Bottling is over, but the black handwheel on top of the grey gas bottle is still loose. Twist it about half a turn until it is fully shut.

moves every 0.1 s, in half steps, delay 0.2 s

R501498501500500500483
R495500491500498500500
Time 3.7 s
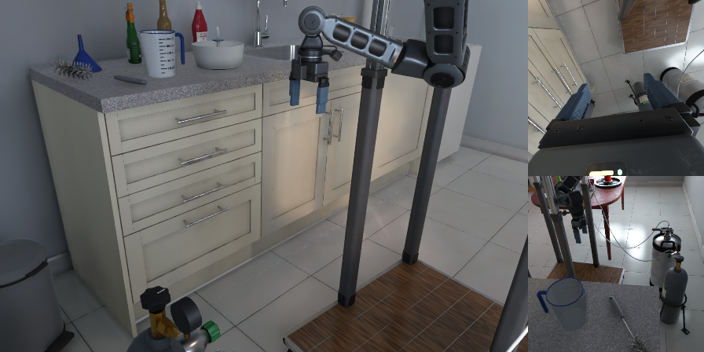C525 R535578528500600500563500422094e621544511

R485502475500494500500e493498510
R472508455500490500500e489480532
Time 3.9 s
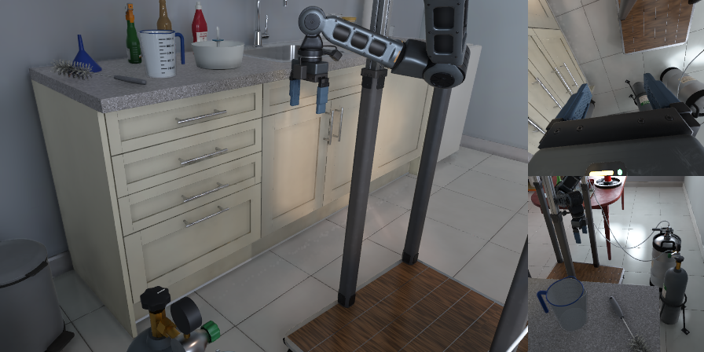C525 R535578527500600500563500423094e620544511

R462512439500486500500e479478542
R452516425500482500500e461492534
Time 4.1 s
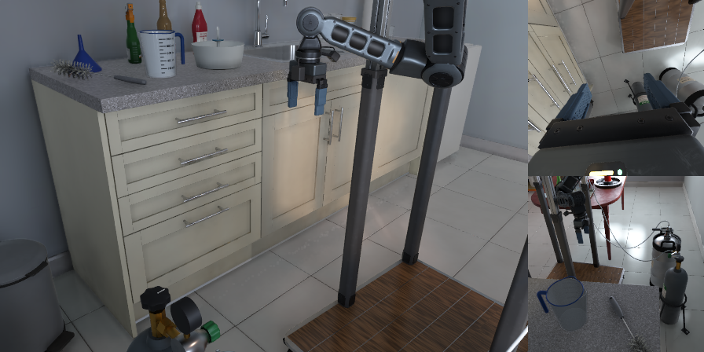C525 R532579523500600501566500425087e619542514

R443518413499480501500e444500531
R439518409499480501500e431498535
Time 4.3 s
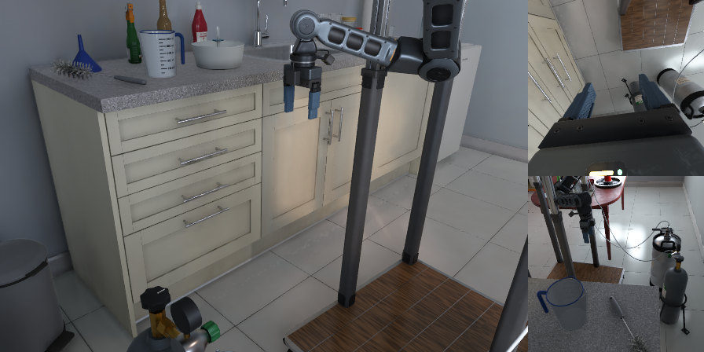C525 R527581515500600501570500429077e615541518

R441518408500480500500e421508524
R439518406500478500500e417538490
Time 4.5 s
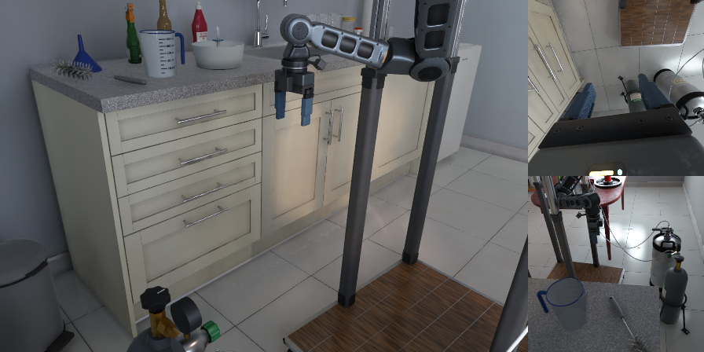C525 R520583506500600500575500434077e608541521

R439518406499478501500e420568444
R439518406499478501500e422570431
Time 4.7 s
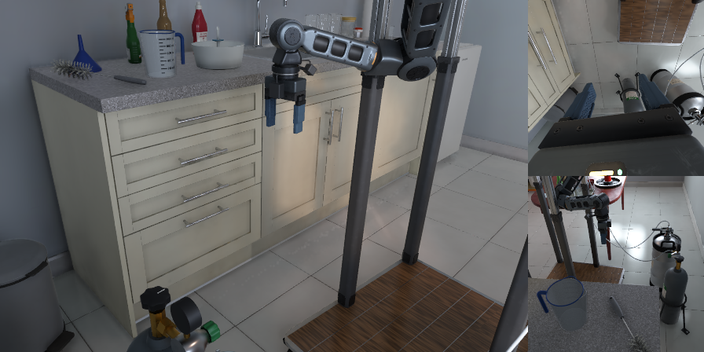C525 R514585496500600501580500440077e599544521

R439518406500480500500e417546452
R441520408500480500500e410518486
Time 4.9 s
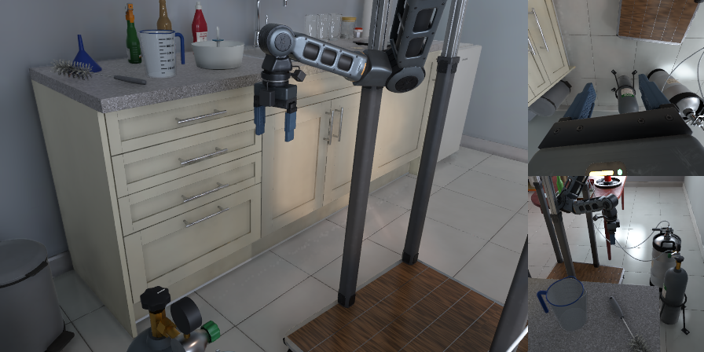C525 R508587486500600500585500447077e591552514

R441520408500478500500e399492515
R441518410500478503500e387472532
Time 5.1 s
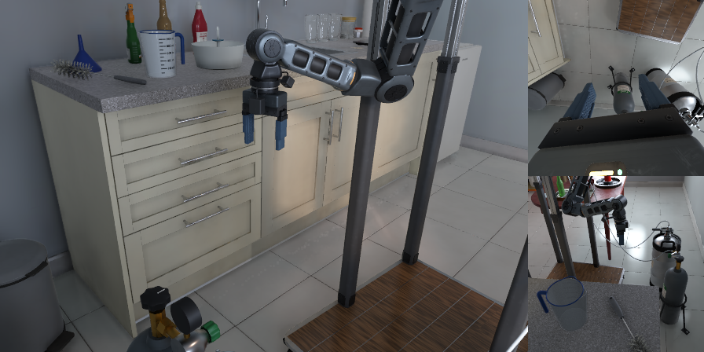C525 R502590476501600500588500453077e581554511

R439518412500480503500e376458531
R438516410499480501500e378468507
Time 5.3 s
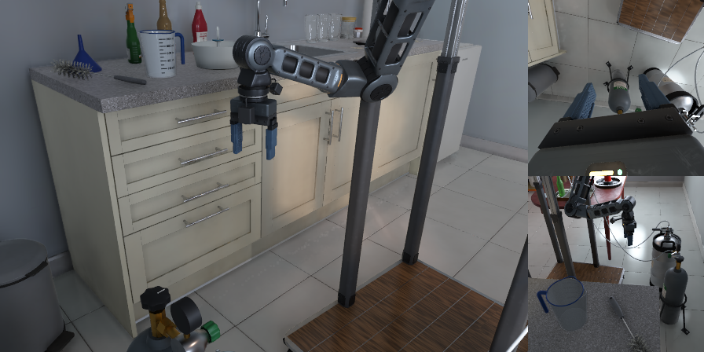C525 R495592466500600500592500460077e570552514

R438516407499478501500e390488474
R438518407499478501500e404502450
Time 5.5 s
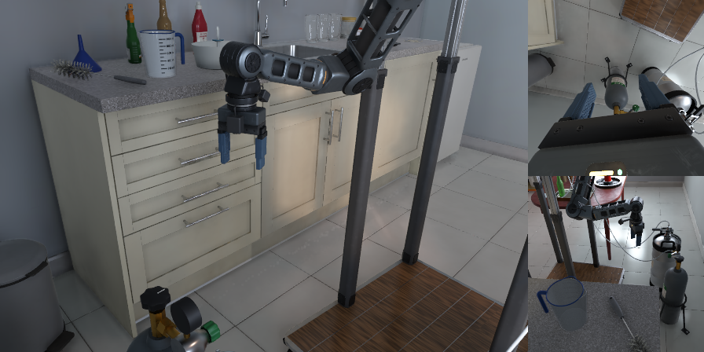C525 R489594457500600501594500467077e556548515

R439518409499480501500e410502442
R439516409499480501500
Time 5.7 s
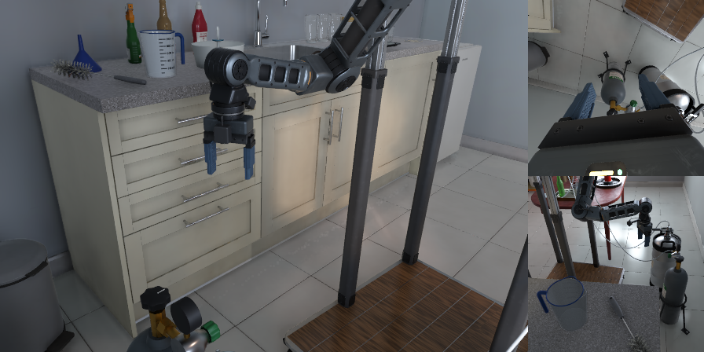C525 R483596447501600500597499475077e546548510

R436516409500480503500
R436516409500478503500
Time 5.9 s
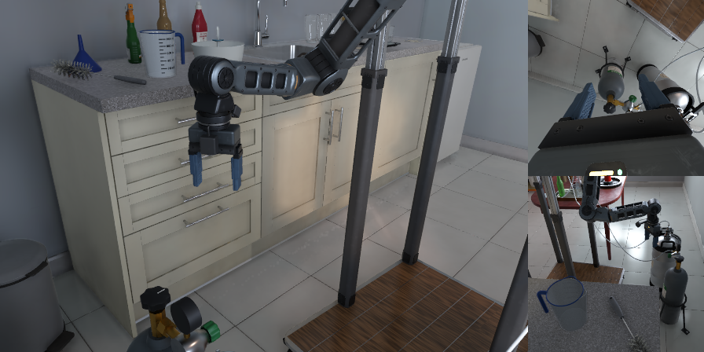C525 R477599437501600500598499482077e537548503

R436516409500478503500
R436516409499480501500
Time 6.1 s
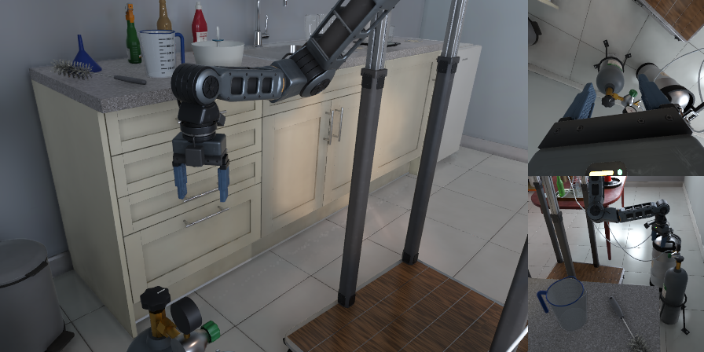C525 R470601427501600501599499490077e528546496

R435518410497480503500
R439522415497480503500
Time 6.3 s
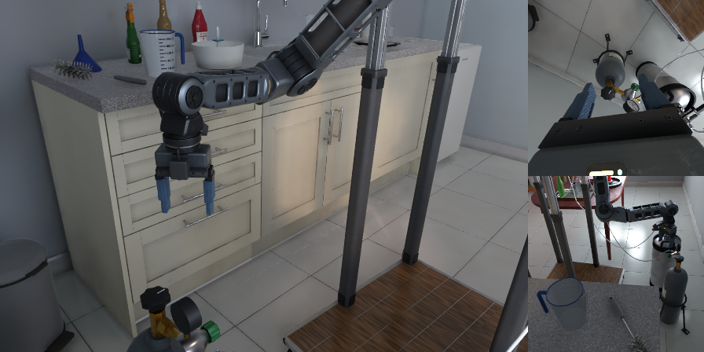C525 R464603417501600501600499497077e519544488

R443528422500480503500
R451532436500484503500
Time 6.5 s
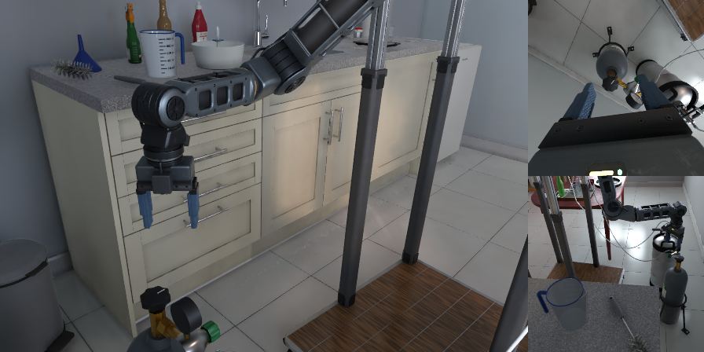C525 R458606408501600500600499505077e512541480

R461536452499486501500
R474534469497490503500
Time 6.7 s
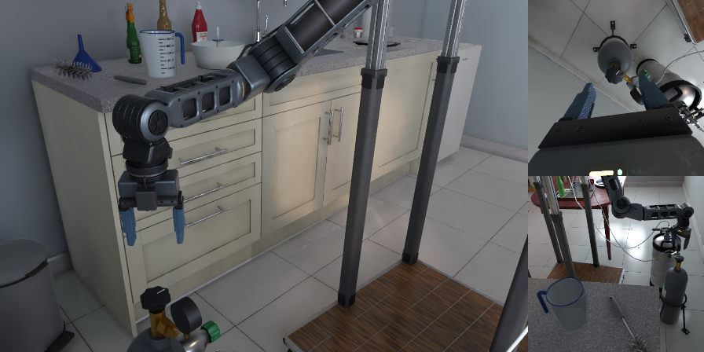C525 R453610400501600501599499511077e507538472

R485528484497492503500
R493520496
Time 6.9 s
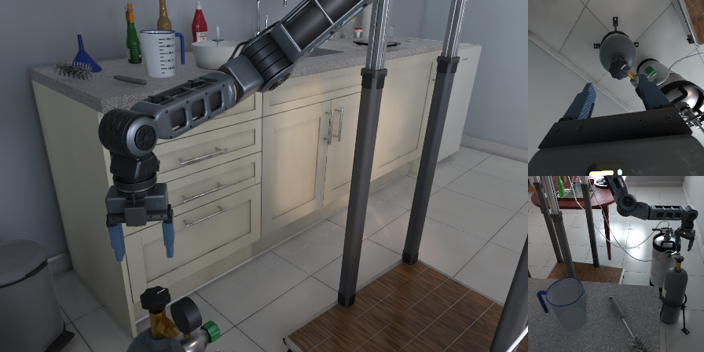C525 R451614396501600500599499515077e505537466

R497510500500498500500
R500502500
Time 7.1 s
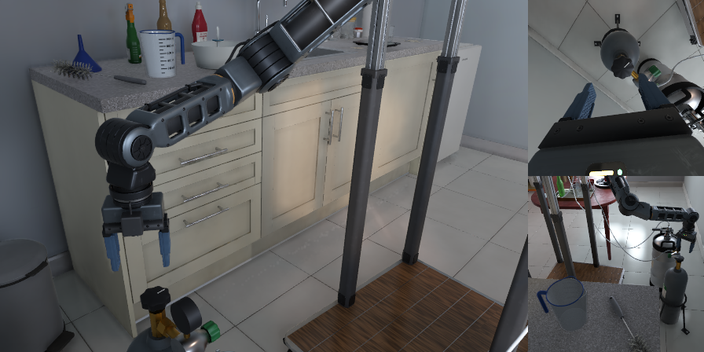C525 R450617396500600500598500517077e504537465

hold
hold
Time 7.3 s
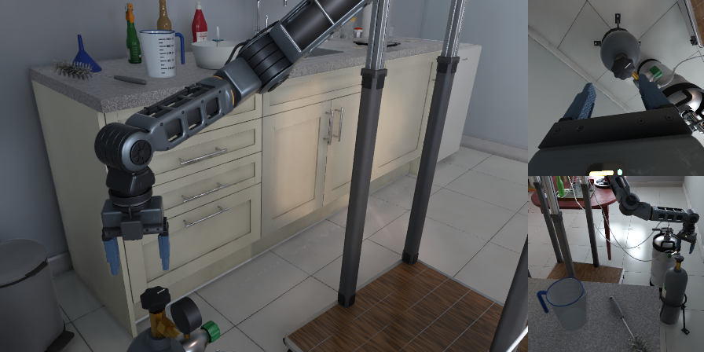C525 R450618396501600500598499518077e504537464

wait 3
R503494503
hold
hold
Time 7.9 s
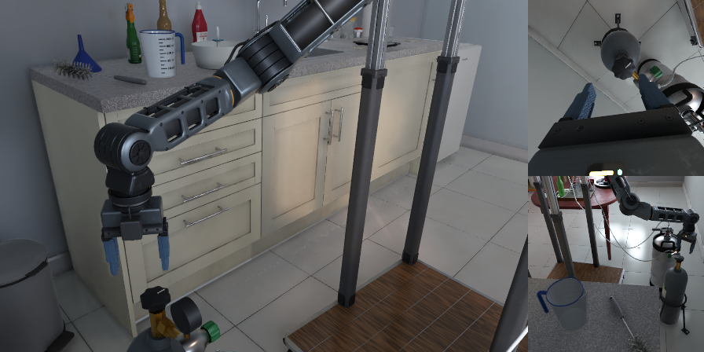C525 R450618396501600500598499517077e504537464

hold
R507506502
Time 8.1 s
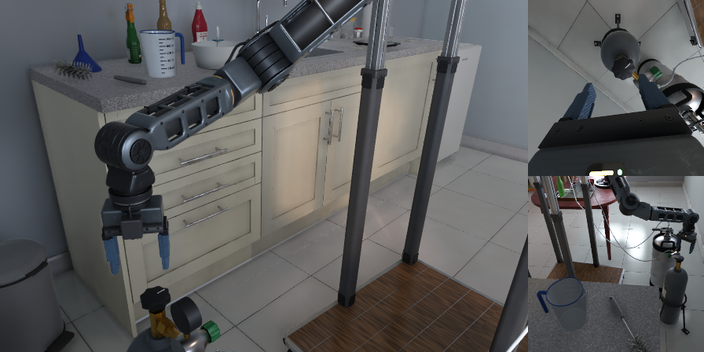C525 R450617396501600500598499517077e504537465

R511516503
R518532505
R518540505
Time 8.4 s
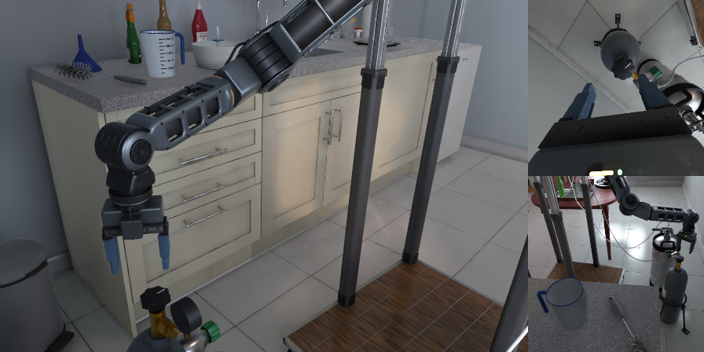C525 R451619396501600500598499517077e505538465

R518550505500498503500
R515552505e520522487
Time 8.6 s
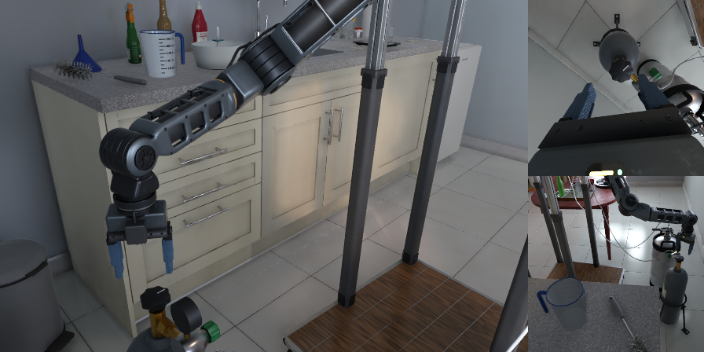C525 R452623396501600500598499517077e507540464

R511550503
R504544502
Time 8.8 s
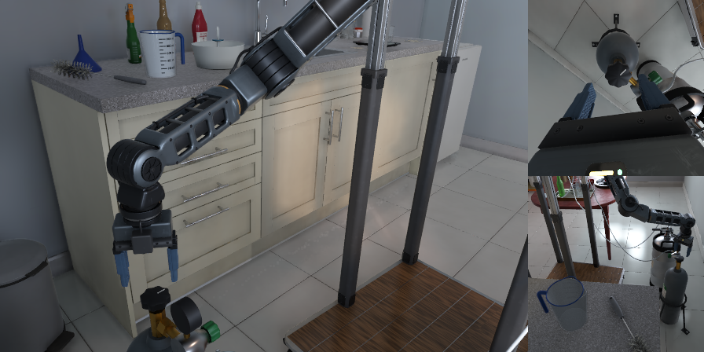C525 R454628397500600500598500518077e509542463

R500536503
R501528501500500500473
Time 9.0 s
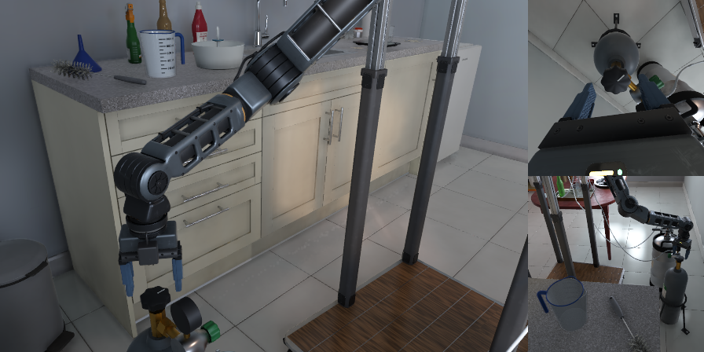C525 R455634397500600500598500518077e510543461

R501518501
R501510499
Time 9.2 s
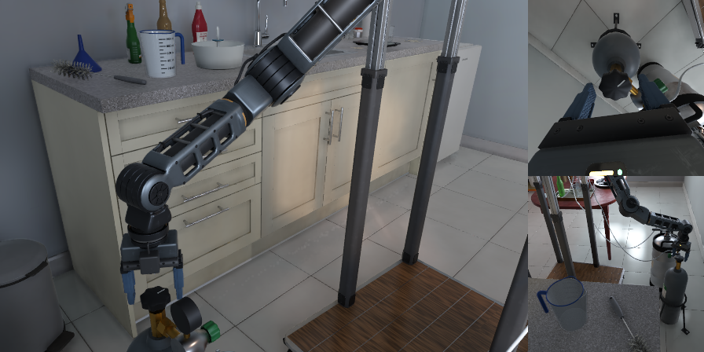C525 R455638397500600500598500518077e510543459

hold
hold
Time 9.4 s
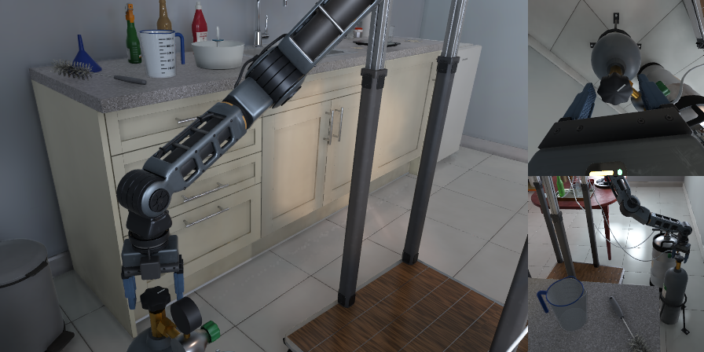C525 R455640397500600500598500518069e510543458

hold
R504496502
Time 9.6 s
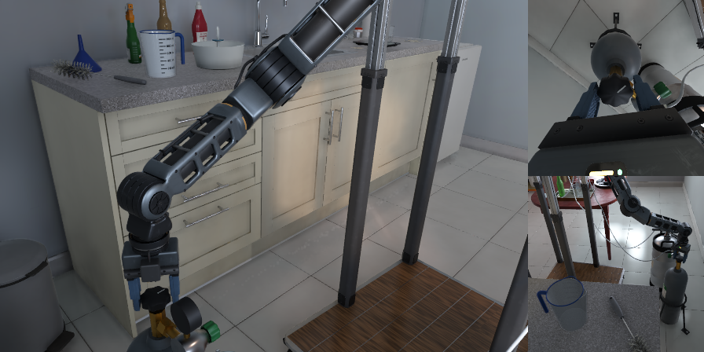C525 R454640397500600500598500518055e510543458

hold
R504496502500500500494
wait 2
R504496502500508500500
R503496500500524500500
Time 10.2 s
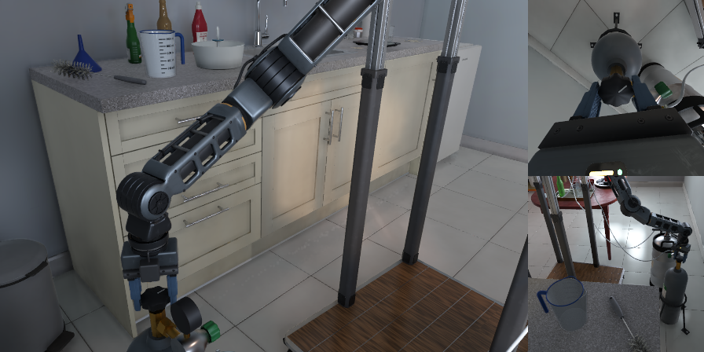C525 R454640397500600500598500518055e510543458

R503496500499546501500
R501496499499568501500
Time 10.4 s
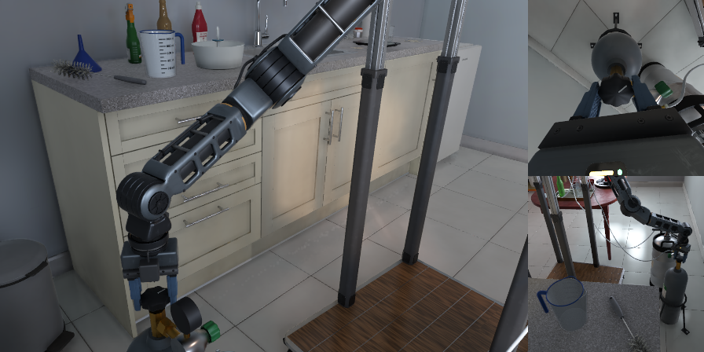C525 R454640397500600500599500511055e510544457

R501496499499584501500
R501496499499590501500
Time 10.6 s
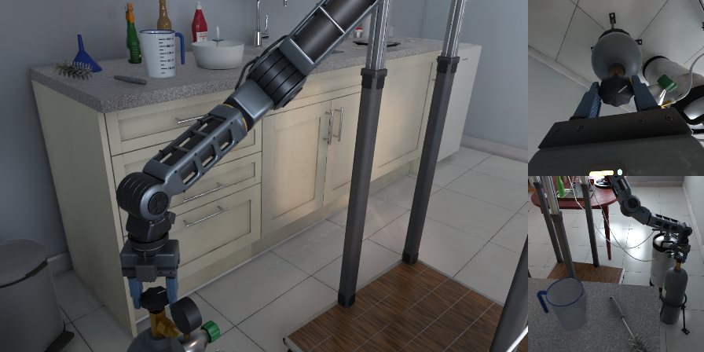C525 R454640397500600500599500489055e511544457

R501496499499590501500
R500496500499588501500
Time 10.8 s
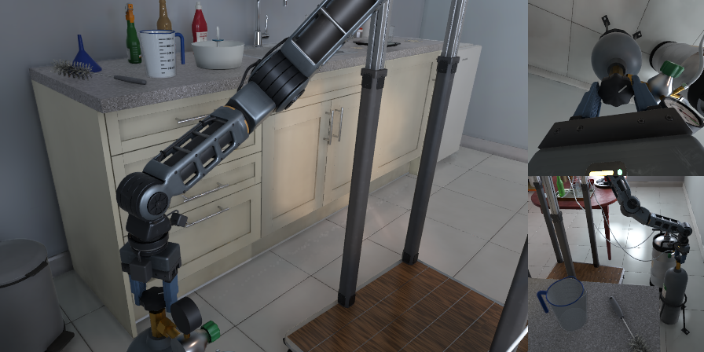C525 R454640397500600500591500459055e512546456

R500496500499588501500
R500496500499590501500
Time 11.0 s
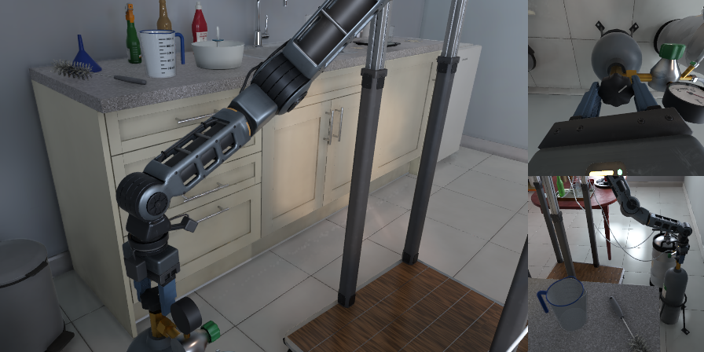C525 R454640397500600500574500433055e513547456

R500496500499590501500
R500496500499590501500
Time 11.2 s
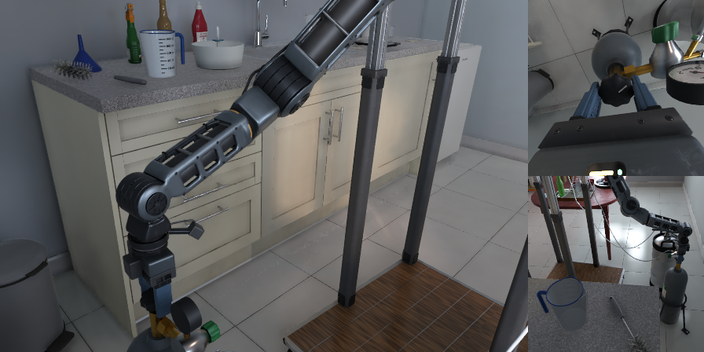C525 R454640397501600501549500413055e515548455

R500496500499588501500
R500496500499588501500
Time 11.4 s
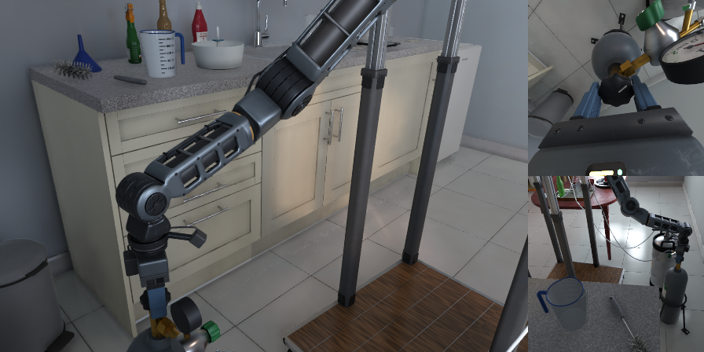C525 R454640397501600500520500402055e516549454

R500496500499590501500
R500496500500590500500
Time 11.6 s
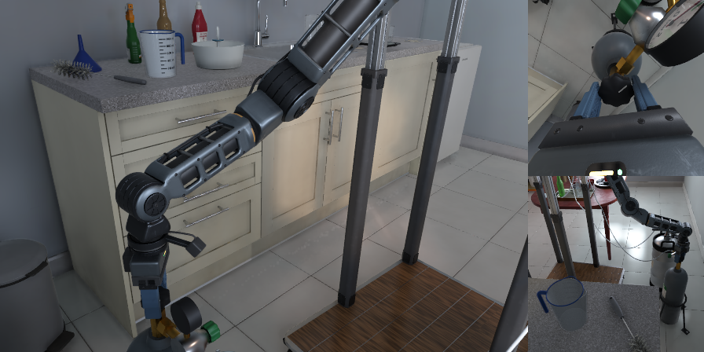C525 R454640397501600500489501401055e517549453

R500496500500588500500
R500496500501588501500
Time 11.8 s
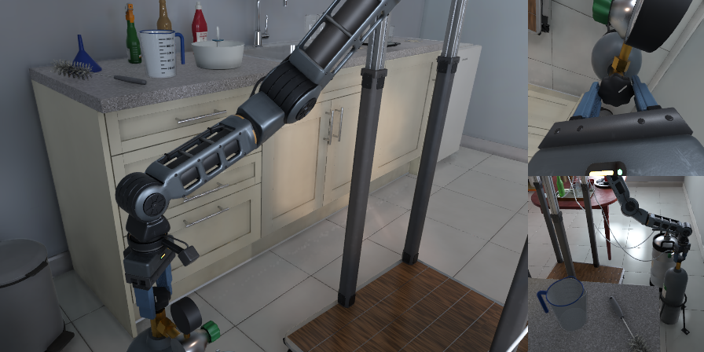C525 R454640397501600500458501409055e518550452

R501496501501590501500
R501496501499584501500
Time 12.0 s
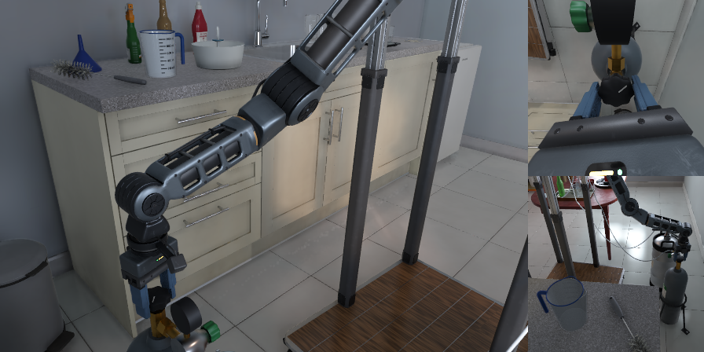C525 R454640397501600500432501427055e519551451

R501496501499572501500
R501496501499556501500
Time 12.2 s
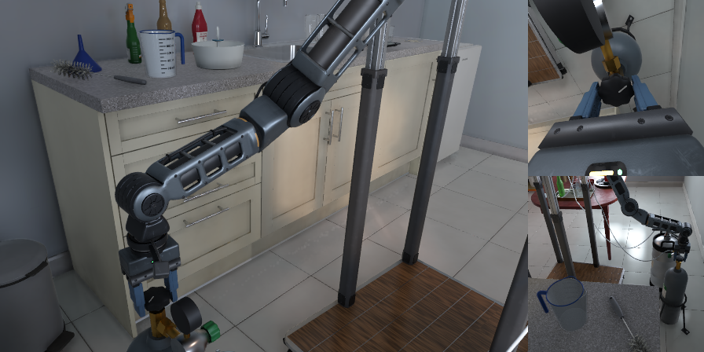C525 R454640397501600500413501450055e520551451

R503496500500540500500
R503496500500526500500
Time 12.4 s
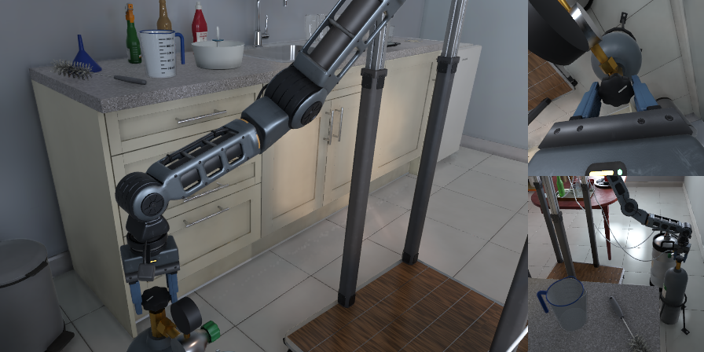C525 R454640397501600499405501470055e520552450

R503496500500514500500
hold
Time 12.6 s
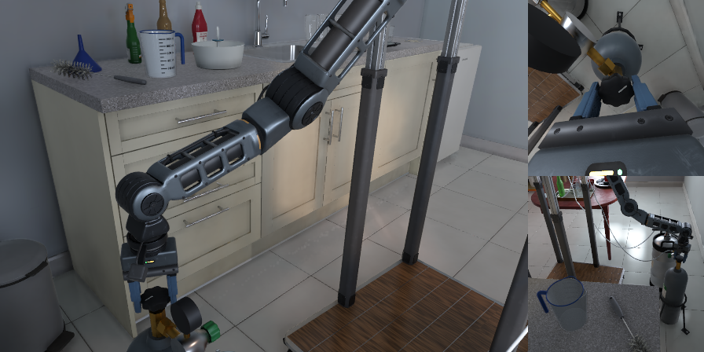C525 R454640397501600499402501479055e521552450

R503496500500502500500
hold
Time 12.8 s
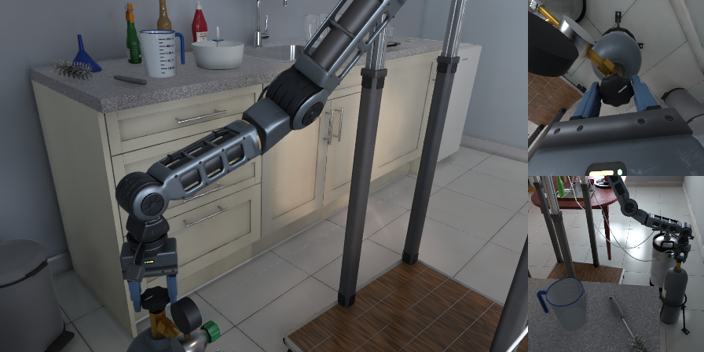C525 R454640397501600499402501482055e521552450

hold
R503496500500504500500
hold
R503496500500504500500
hold
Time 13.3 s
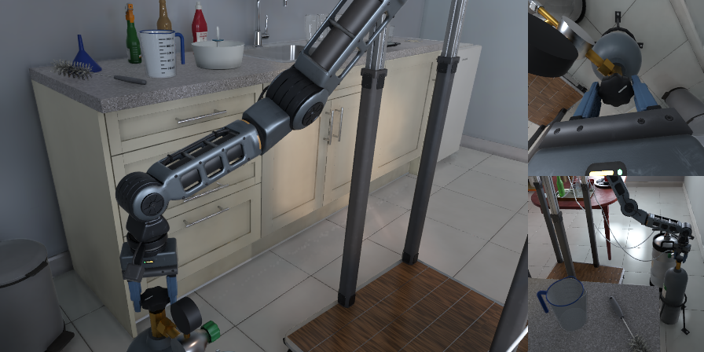C525 R454640397501600499402501482055e521552450

hold
R503496500500504500519
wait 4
R501496501
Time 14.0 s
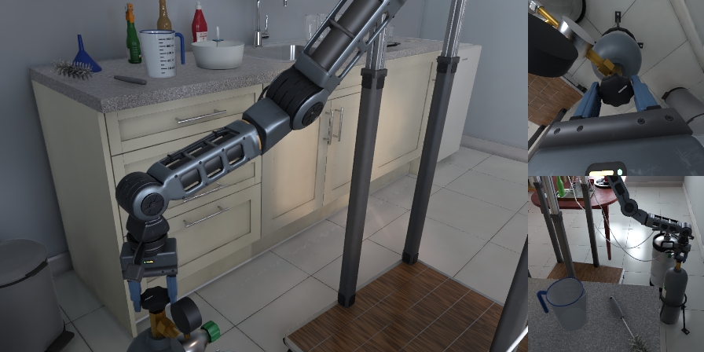C525 R454640397501600499402501482059e521552450

R501496501500502500500
hold
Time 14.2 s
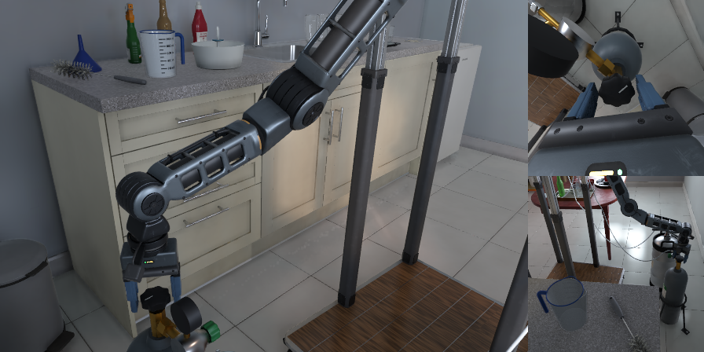C525 R454640397501600499401501483074e521552450

R501492501e494496505
R501482501e493494512
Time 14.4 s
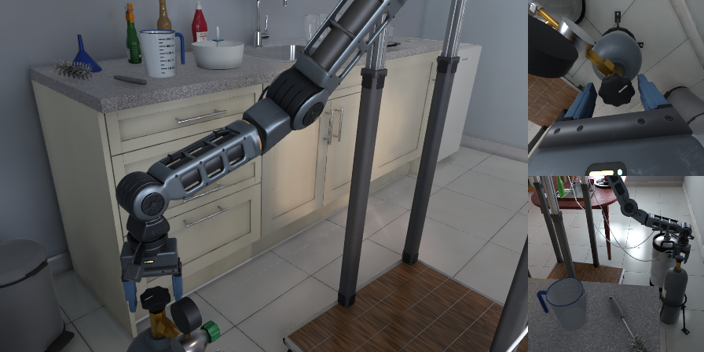C525 R454640397501600499401501484074e521552450

R499466501e491494522
R501450499e495496524
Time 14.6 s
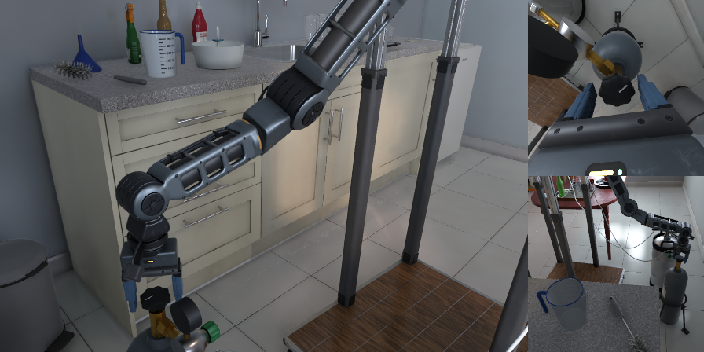C525 R454640397501600499401501484074e520552452

R503436500
R503426500
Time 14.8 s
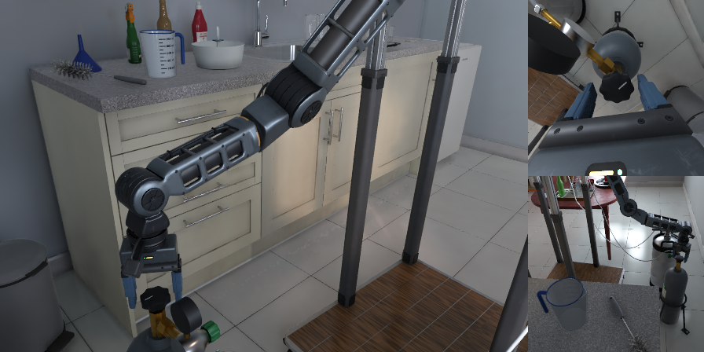C525 R454636397501600499401501484074e520551454

R503428500
R500436500
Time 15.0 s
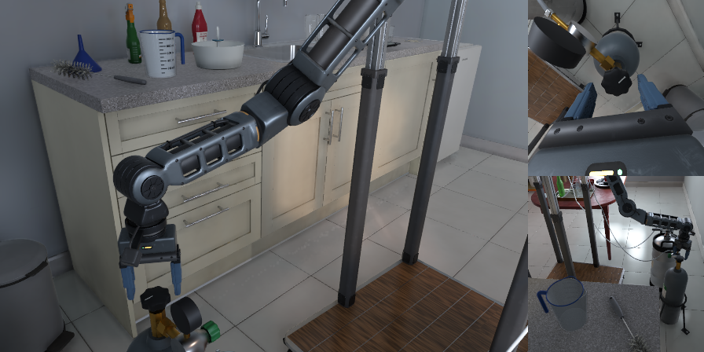C525 R454629397501600499401501484074e520552457

R500448500
R500462500
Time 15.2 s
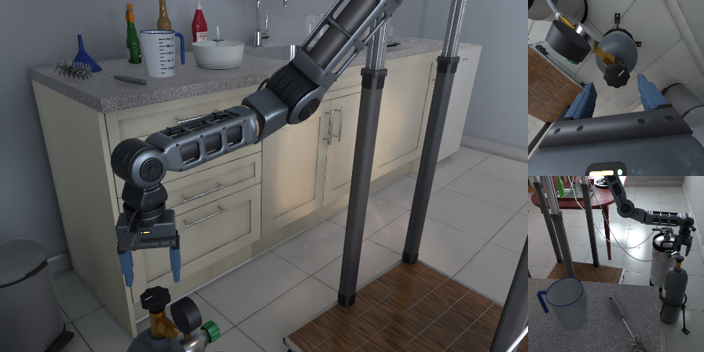C525 R455622397501600499401501484074e520551458

R503476500
hold
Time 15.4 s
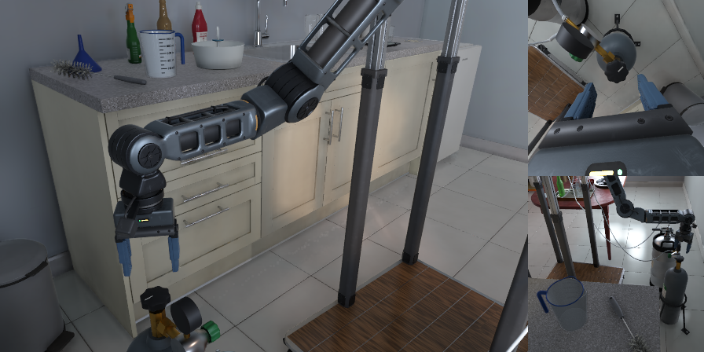C525 R454617397501600499401501484074e519551459

R501494501
hold
